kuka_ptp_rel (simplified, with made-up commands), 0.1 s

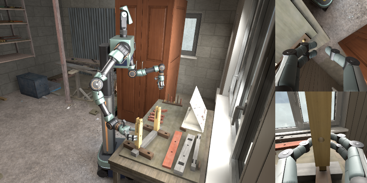R joints -43 33 69 -119 -59 -96, 238 -608 149, 86 -51 0, -51 -86 0, 32, tips 0 -24 145, 12 25 146, -12 25 146. L joints 2 1 107 1 -109 -60, 422 243 171, 0 1 -100, -49 87 0, 19, tips 0 18 146, 12 -18 147, -12 -17 147. Torso joints 879. Base. Camera 296 -1601 915, -6 91 -40, 100 8 3

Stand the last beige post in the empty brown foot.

R: PTP_REL {A1 0.67, A2 -0.40, A3 -1.08, A4 -0.82, A5 -0.10, A6 0.61}
R: GRIP(17.1)
L: GRIP(18.0)
